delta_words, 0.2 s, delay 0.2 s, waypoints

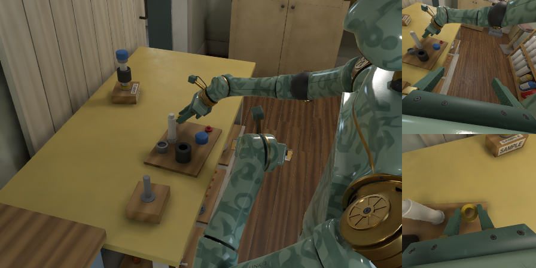R -58 835 1215, -70 70 12, 17 0 99, 36. L 166 634 786, 21 58 79, 97 0 -26, 110. Base. Camera 894, 1 60 80, 100 -2 0

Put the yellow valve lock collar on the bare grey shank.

R up 80 near 30 ccw 4 close 36 L right 0 tipaway 1 B500500500
